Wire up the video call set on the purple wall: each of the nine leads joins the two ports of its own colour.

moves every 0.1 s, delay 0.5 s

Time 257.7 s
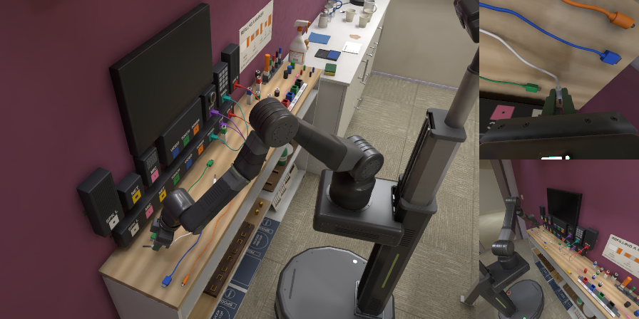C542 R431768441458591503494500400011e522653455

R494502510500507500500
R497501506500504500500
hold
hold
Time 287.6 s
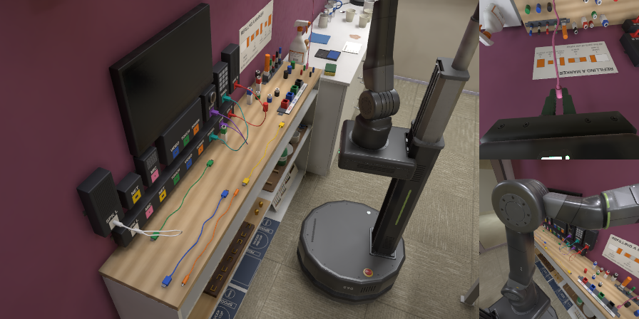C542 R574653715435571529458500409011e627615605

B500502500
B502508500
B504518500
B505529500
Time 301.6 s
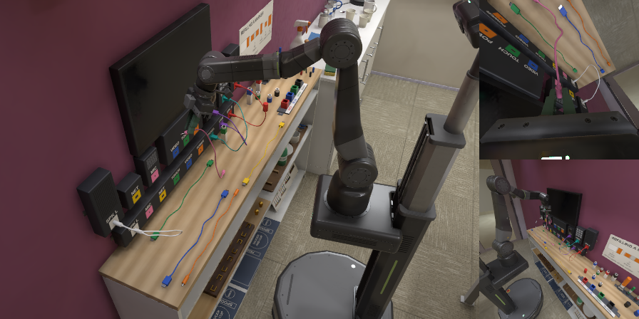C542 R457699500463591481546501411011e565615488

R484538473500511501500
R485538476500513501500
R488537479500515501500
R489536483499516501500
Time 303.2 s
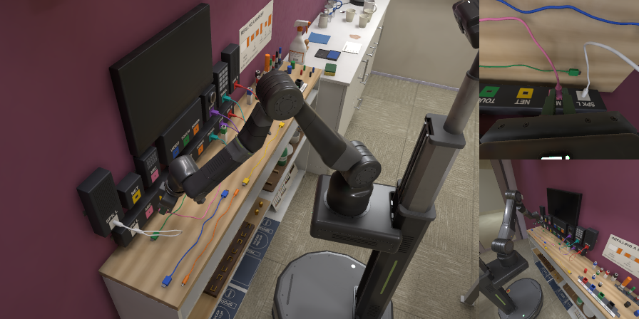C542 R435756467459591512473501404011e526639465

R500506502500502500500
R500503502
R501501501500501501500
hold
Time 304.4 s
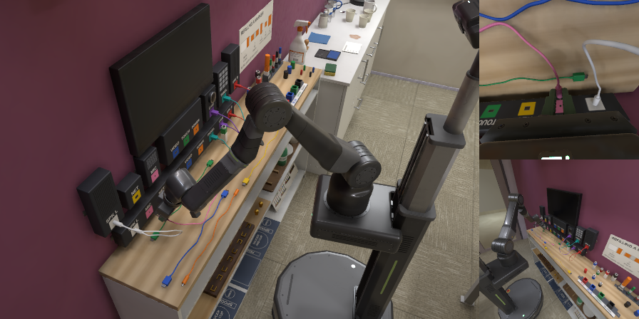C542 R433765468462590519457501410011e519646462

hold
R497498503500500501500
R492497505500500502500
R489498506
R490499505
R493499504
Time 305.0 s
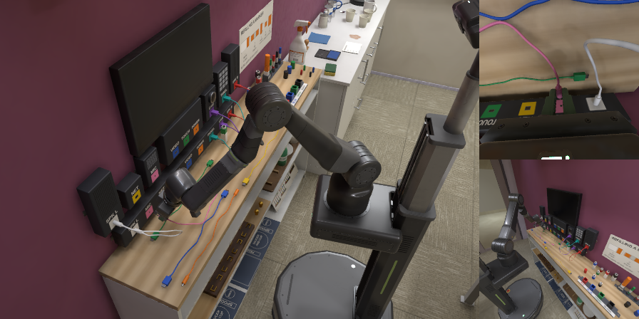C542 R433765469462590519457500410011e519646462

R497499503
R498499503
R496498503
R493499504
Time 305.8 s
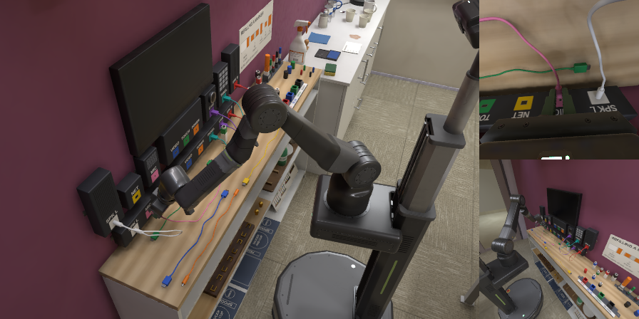C542 R427765471460590519457500410011e516648464

hold
R494499503
R498499501
R499499502
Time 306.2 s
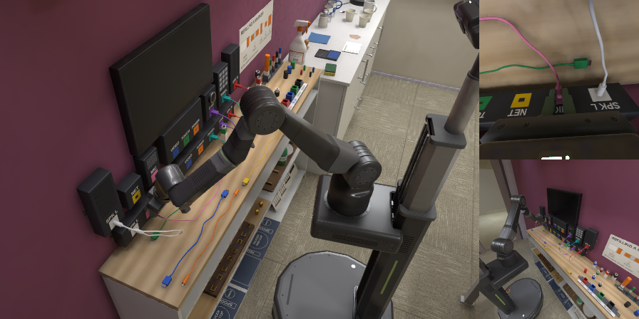C542 R424765473462591518457500410011e514650464

R499499502
hold
hold
R500499502
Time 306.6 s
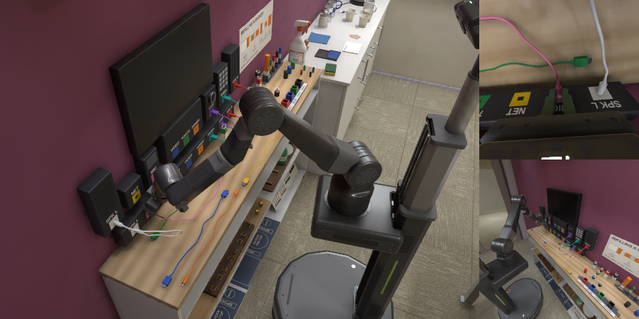C542 R423765473462591518457500410011e514651465

R500499502501500502510
R501499502
hold
hold
R502497500500500500500
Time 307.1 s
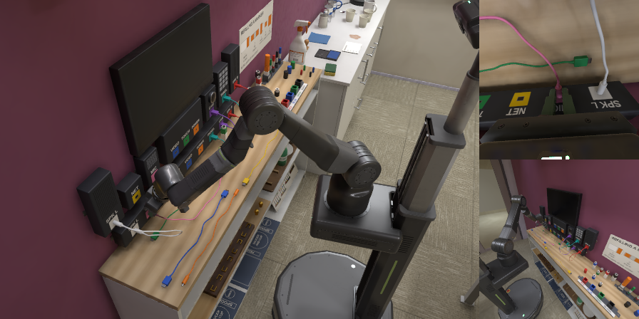C542 R423765473461590518457500410011e514650465

R505490498
R509481497
R518474498500496500500
R526474501500492500511
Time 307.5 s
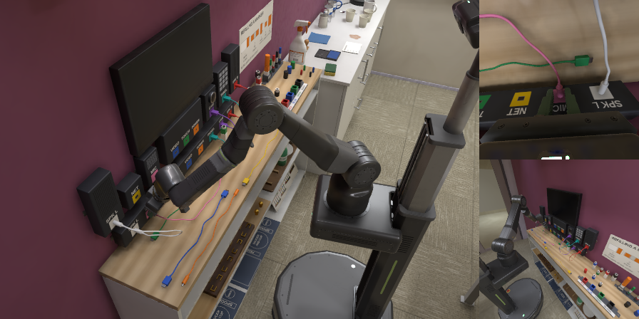C542 R423765474460590519457500410021e514650465

R530487508500488500500
R531502515500484500500
R530508519500482500500
R529506520500482500500
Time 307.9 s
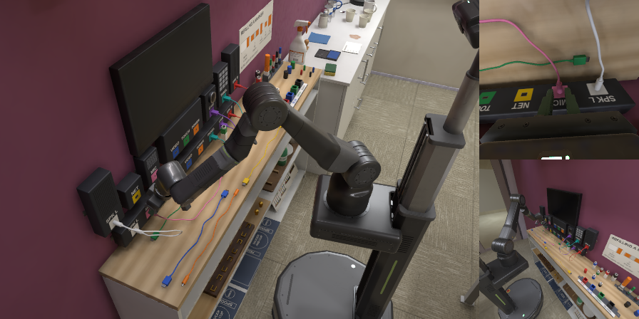C542 R426760472460590518458500409021e517647465

R529503520501482500500
R530500520501482499500
R530500521500482499500
R529500521500482499500
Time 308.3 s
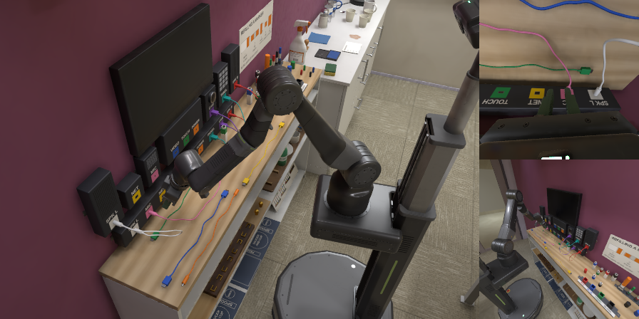C542 R438757476457590510477500403021e526638469

R529500521501481499500
R530500520501481500500
R531499520500481500500
R530499520500481499500
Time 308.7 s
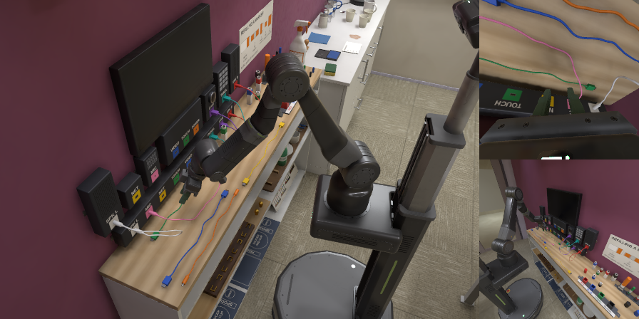C542 R451758485456590499504501400032e531632476

R529499520500481500500
R530500520501481500500
R531500520501481500500
R531500520501482499500
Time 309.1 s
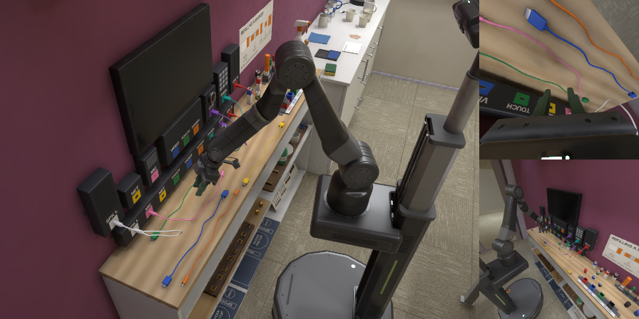C542 R463758494458590488530501405032e536628484

R530500521501482499500
R530500521500481500500
R531501521500481500500
R532504522501482499500
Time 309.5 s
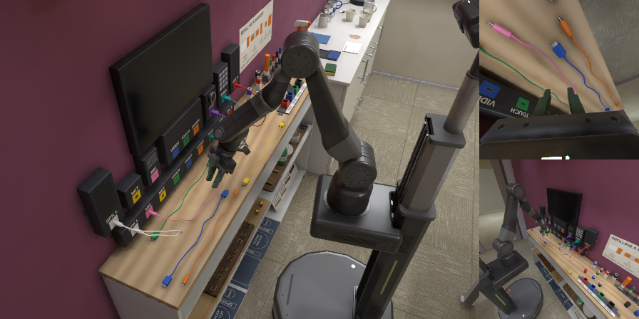C542 R475758502463590477555502417032e541625494

R534510523501483499500
R534516523500485500500
R528517520500489500500
R520513514501493500500
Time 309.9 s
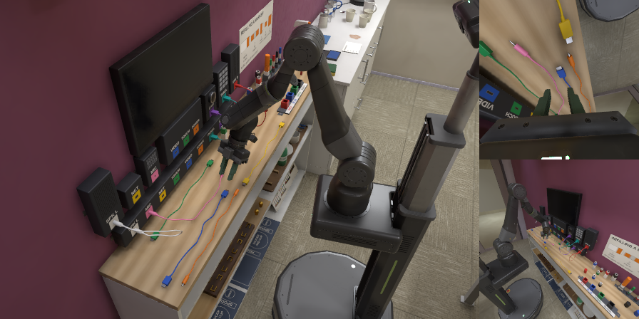C542 R488758511471590468576502435032e545624502

R511507506
hold
hold
hold
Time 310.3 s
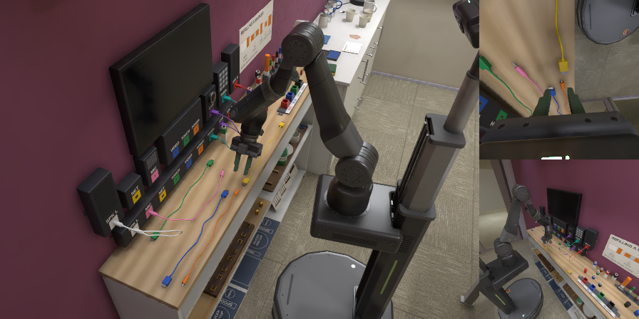C542 R502763521479590462589502454032e545626511

hold
hold
R500500498
hold
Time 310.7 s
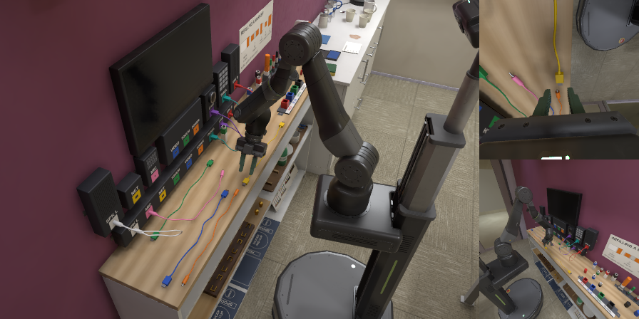C542 R506766524481591462591502458032e544628515

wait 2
R501507500500500499500
R502515499
R502519499499500499500
R502519499
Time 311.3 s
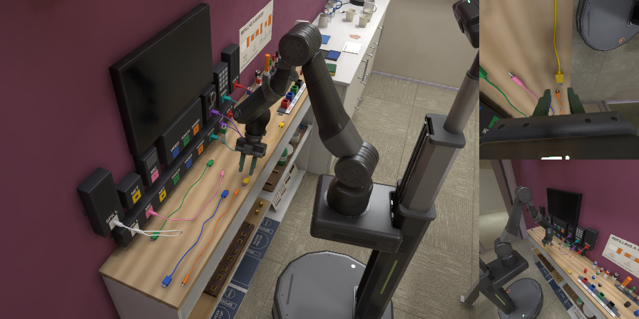C542 R506766524481591462591502458032e544628515

R502517500
R501514499
R501508499
hold
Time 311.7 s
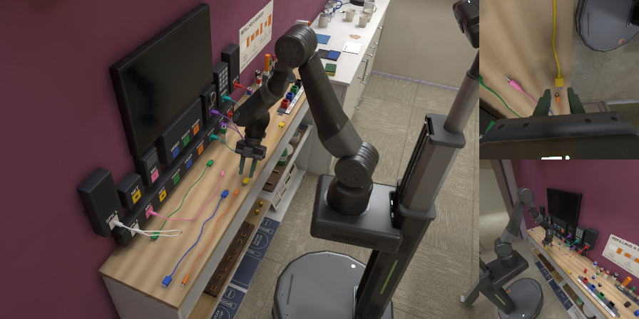C542 R506770523482591462591501458032e541630516

hold
hold
R501499500500500500468
hold
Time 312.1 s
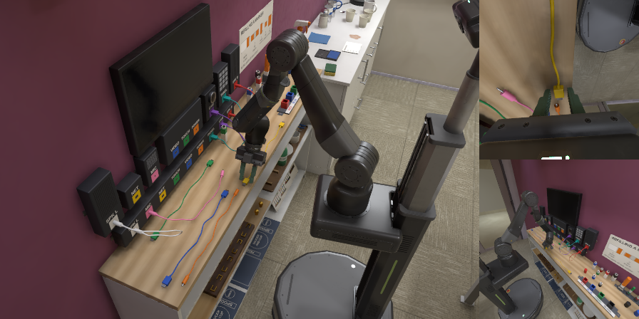C542 R506778523482591461591500458032e536635520

hold
hold
hold
hold
R501498499
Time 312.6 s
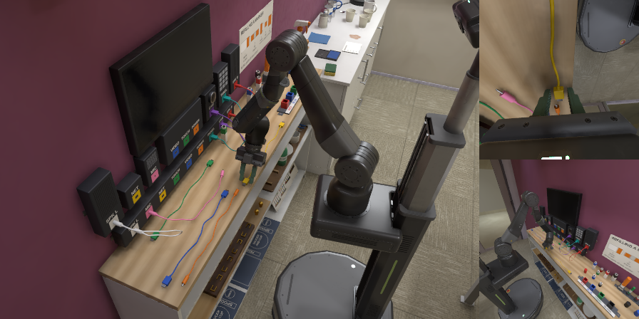C542 R506778524482591461591500458032e535636521

R501496499
R501491500
R501485501
R502479502500501500500
R502474503500503500500
R502468506499504500500
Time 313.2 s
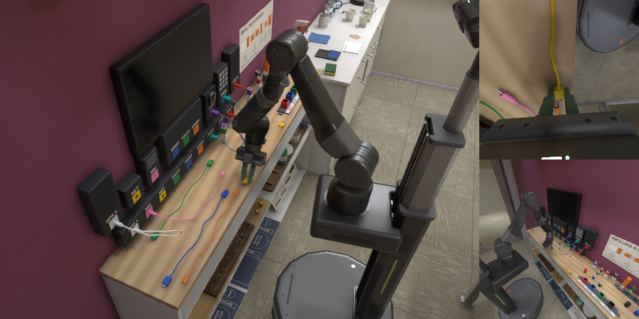C542 R506777524482591461591500458018e535636520

R502463509499505500500
R502458513499507501500
R502453516498510501500
R503450519498511501500
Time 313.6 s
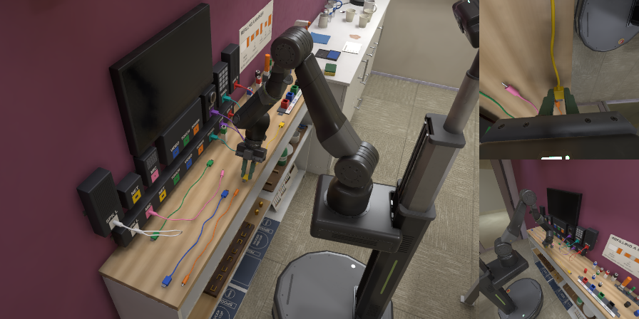C542 R506772524482591462591500458018e540632518

R504450522498513501500
R505451525498514502500
R505453529498515502500
R506456533498515502500
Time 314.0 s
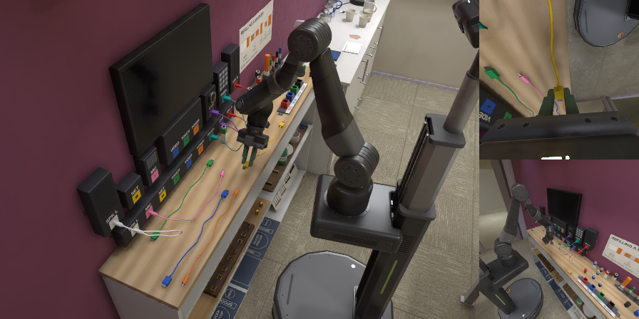C542 R507756528478590462587500450018e552623513

R507459535498516502500
R509461537498515502500
R511462539498515502500
R512464541499515503500
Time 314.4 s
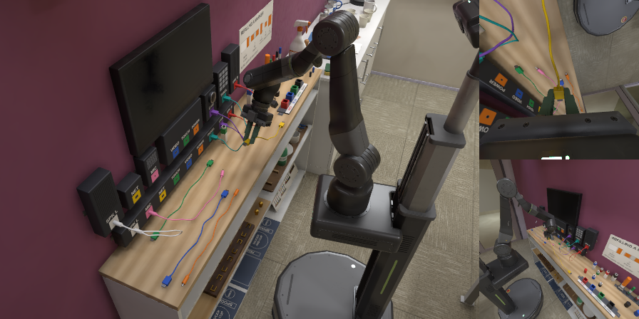C542 R509735538470588464576500435018e568616508

R512466543499514503500
R513467543499513502500
R513467543499513501500
R513465541500513502500
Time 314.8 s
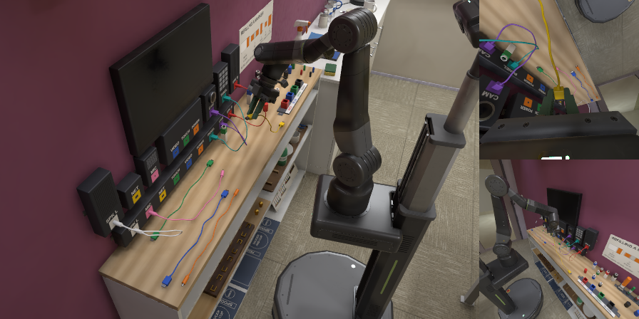C542 R512717553459586470559500419018e577614505

R513463540500512502500
R513461537500511501500
R512459535500510501500
R509458529500508501500
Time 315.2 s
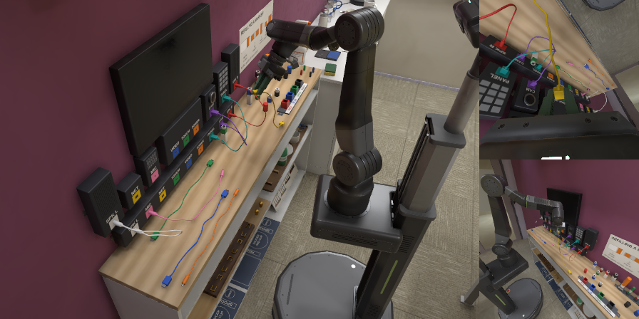C542 R517702572451584478541500409018e581613507

R506459522500506500500
R502461512501504500500
R499464502501502499500
R494468493500499499500
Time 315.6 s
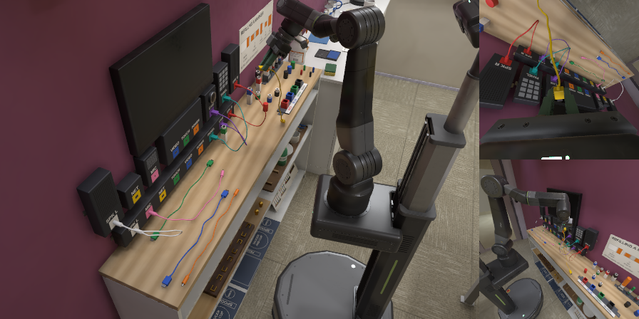C542 R523686590446583486523500403018e583614511

R490474484500496498500
R486480475501494497500
R482484467501492497500
R478489459501490497500
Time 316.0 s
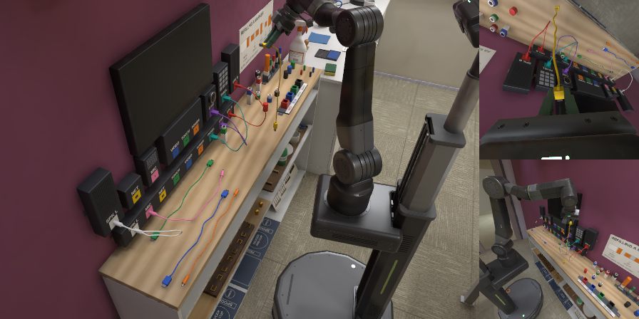C542 R526669600444583492514500401018e583615514

R476495453501488497500
R475498450501487497500
R474499450501487496500
R476500453501488496500
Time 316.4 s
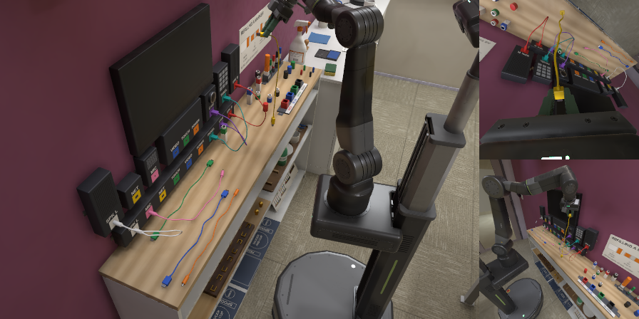C542 R522657594448585490518500402018e582614511

R478500457501489497500
R482500462501490498500
R484500468501492498500
R487499474500493499500
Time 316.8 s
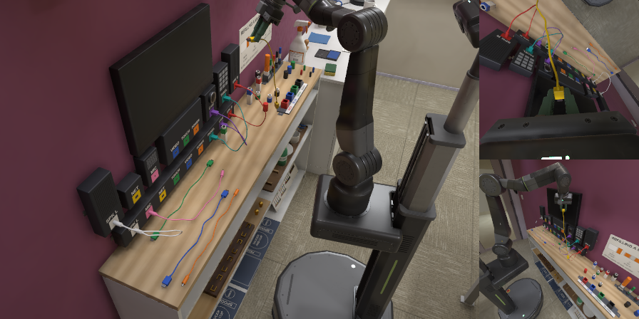C542 R511654576454587484534501406018e582612503

R490499479500494499500
R493499484501496499500
R496499489
R498499494500499500500
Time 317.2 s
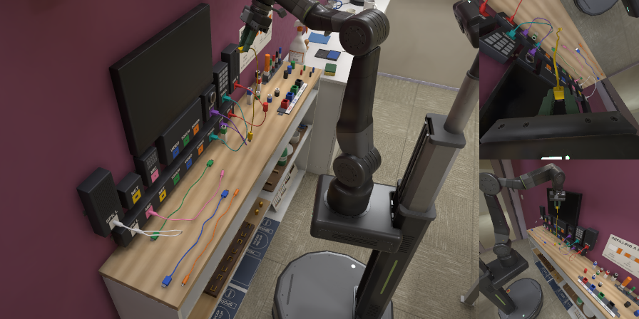C542 R502655557462590478550500413018e582612497

hold
hold
hold
hold
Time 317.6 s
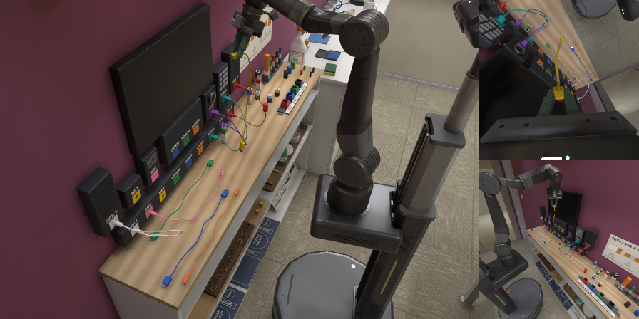C542 R497655548465591476557500418018e582612496

hold
hold
hold
hold
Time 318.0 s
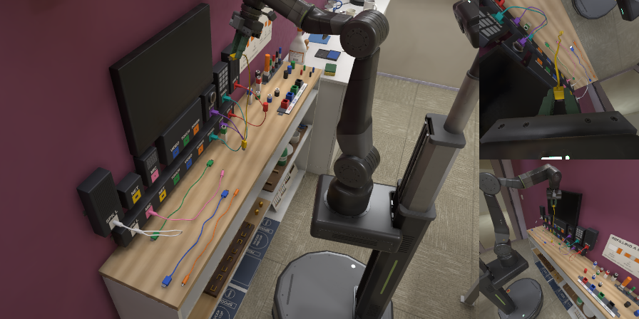C542 R496655547466591475558500418018e582612495

hold
hold
hold
hold
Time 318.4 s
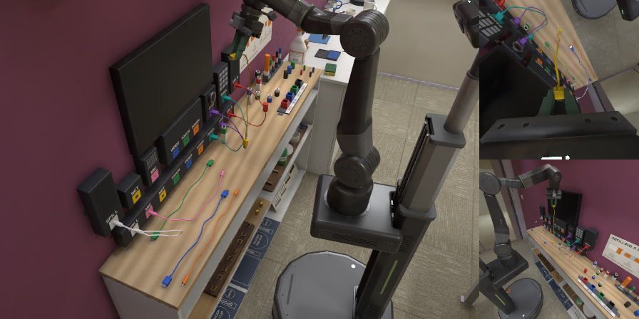C542 R496655547466591475558500418018e582612495

hold
hold
hold
hold
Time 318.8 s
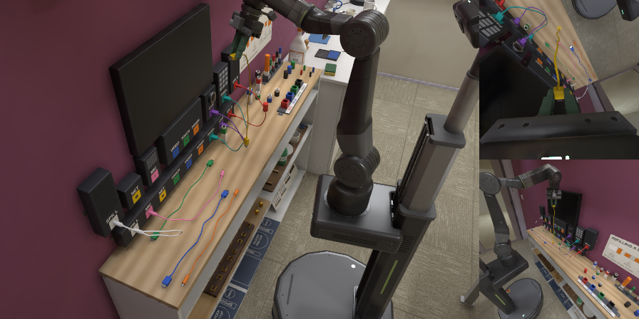C542 R496655547466591475558500418018e582612495

hold
hold
hold
hold
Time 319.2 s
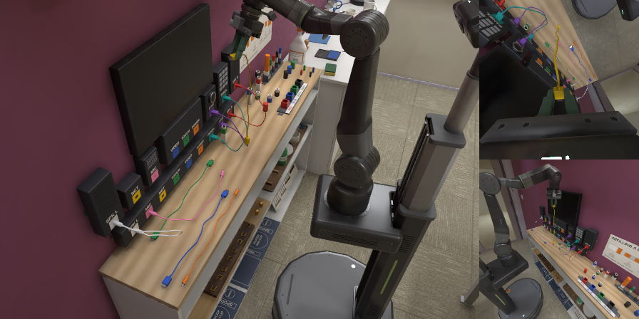C542 R496655547466591475558500418018e582612495

hold
hold
hold
hold
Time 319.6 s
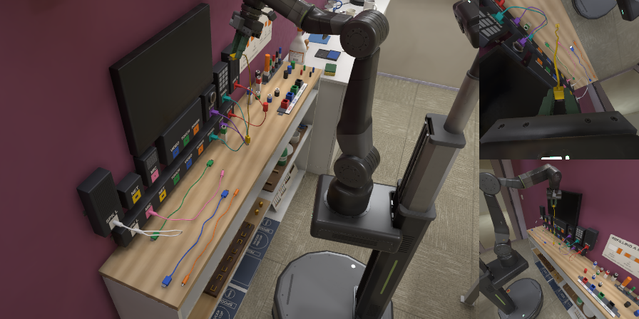C542 R496655547466591475558500418018e582612495

hold
hold
hold
hold
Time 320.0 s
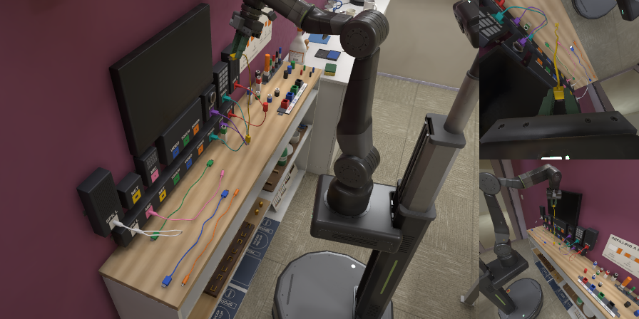C542 R496655547466591475558500418018e582612495

hold
hold
hold
hold
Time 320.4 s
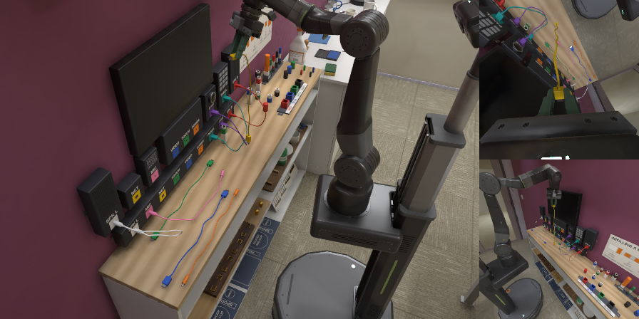C542 R496655547466591475558500418018e582612495

hold
hold
hold
hold
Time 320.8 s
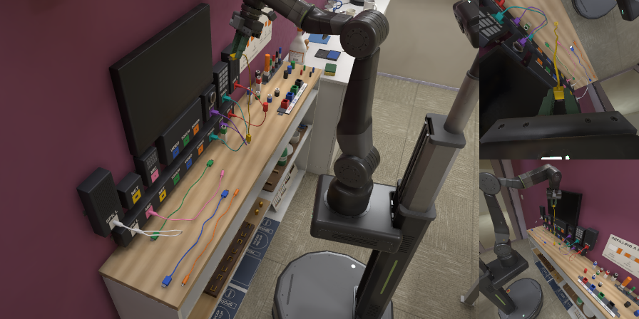C542 R496655547466591475558500418018e582612495

R501502499
R501506499
R501511499
R501516499
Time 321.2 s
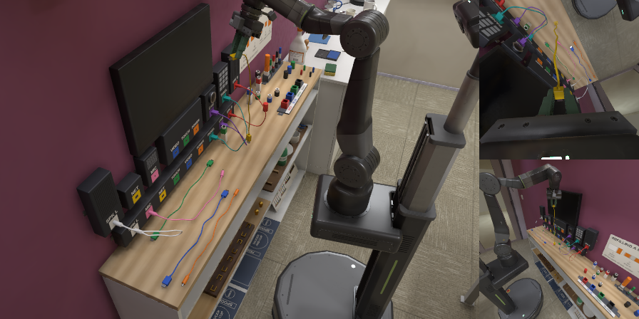C542 R496655547466591475558500418018e582612495

R500521497
R498524494
R496527489500501500500
R493529485
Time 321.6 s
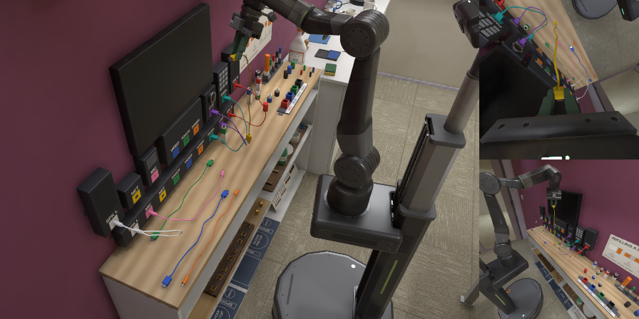C542 R496656547466591475558500418018e582611495

R490531479501501500500
R488531474
R485530469500502500500
R482529466
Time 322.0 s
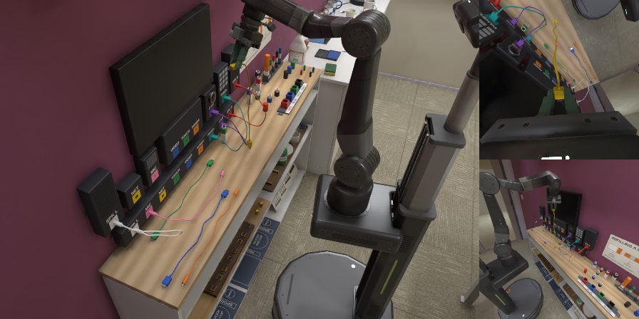C542 R496665546466591475558500418018e582611495

R478527463500503501500
R475525461500504501500
R473525461500504500500
R472527462500504500500
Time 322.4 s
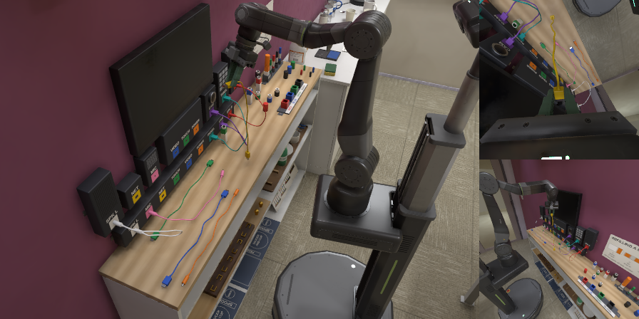C542 R491678537466591476557500417018e583611492

R472529464500506500500
R473532466500507501500
R472535469499509501500
R473537472499510500500
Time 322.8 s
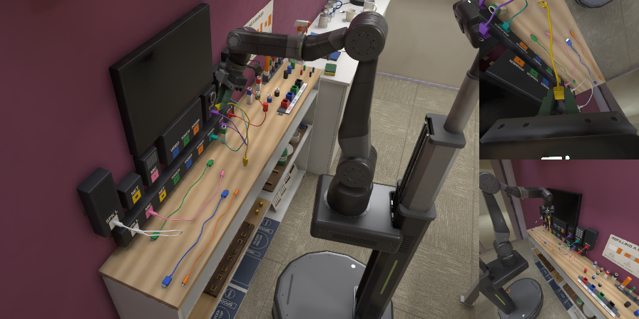C542 R482690522464591478553500415018e581611490

R474539474500512500500
R475541476500514501500
R477542479500515501500
R479541482500516501500
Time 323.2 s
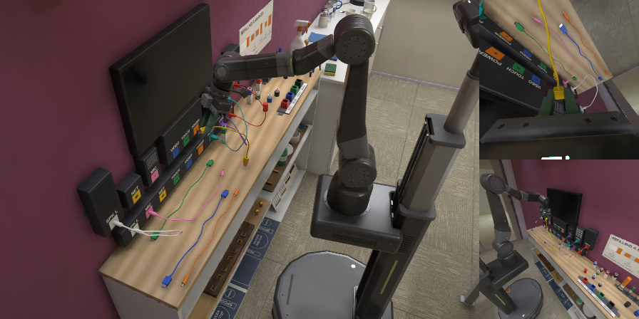C542 R470703506463591481545500411018e572613489

R482540485500517500500
R485539488500518500500
R487537491500519501500
R490535493500519501500
